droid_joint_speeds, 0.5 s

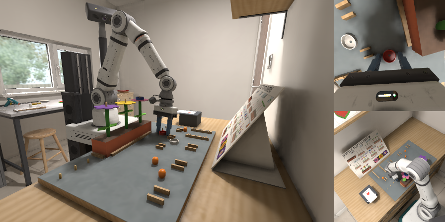R joints 1 18 127 -13 38 -65, 456 -35 33, -4 -14 -99, -96 26 0, 50. Torso joints 397. Camera 748 -665 281, -39 90 -21, 91 40 2

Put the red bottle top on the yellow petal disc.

[0.00, 0.00, 0.00, 0.00, 0.00, 0.00, 0.73, 0.000]
